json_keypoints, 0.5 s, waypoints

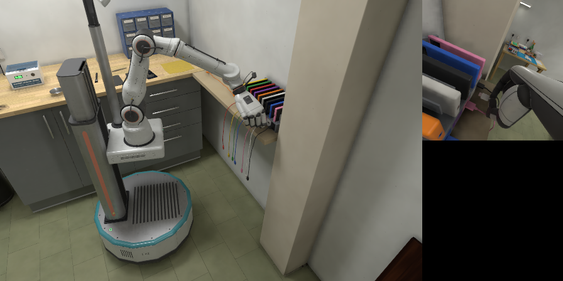R 667 -187 925, 26 2 -97, 26 -96 5, 0, tips 24 57 154, 26 76 156, 9 64 89, -14 60 79, -31 59 72. Base. Camera 241 -1273 1728, 13 78 -61, 98 -18 -1
{"arm": {"points": [636.2, -189.4, 1040.8, 664.3, -177.8, 924.3, 669.6, -197.0, 925.4], "thumb": [24.2, 57.1, 154.3], "index": [26.4, 75.6, 156.5], "middle": [9.3, 64.1, 88.8], "ring": [-14.0, 60.3, 79.4], "little": [-31.3, 59.4, 72.1]}, "base": [0.0, 0.0, 0.000]}

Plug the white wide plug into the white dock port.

{"arm": {"points": [649.0, -182.8, 1039.5, 677.1, -171.2, 923.0, 682.3, -190.4, 924.0], "thumb": [25.6, 64.8, 150.8], "index": [28.0, 67.7, 152.1], "middle": [9.3, 64.1, 88.7], "ring": [-14.4, 59.8, 79.8], "little": [-30.7, 59.3, 72.1]}}
